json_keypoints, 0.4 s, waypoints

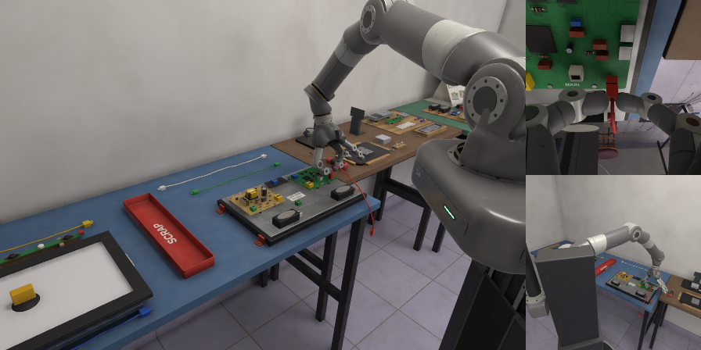R 195 -604 867, -24 19 -95, -77 -63 6, 7, tips 0 -17 157, 30 126 155, 0 13 159, -30 126 155. Base. Camera 441 544 1447, 0 -89 -46, -100 -1 3
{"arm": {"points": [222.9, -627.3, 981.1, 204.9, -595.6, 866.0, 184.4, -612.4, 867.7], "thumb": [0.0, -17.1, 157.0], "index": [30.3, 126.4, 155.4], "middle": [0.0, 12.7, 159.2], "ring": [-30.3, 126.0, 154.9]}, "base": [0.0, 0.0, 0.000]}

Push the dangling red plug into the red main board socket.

{"arm": {"points": [222.8, -626.8, 970.5, 201.9, -596.8, 855.8, 186.5, -609.4, 857.1], "thumb": [0.0, 2.0, 144.6], "index": [30.3, 126.4, 155.5], "middle": [0.0, -17.4, 137.6]}, "base": [0.1, 0.0, 0.000]}
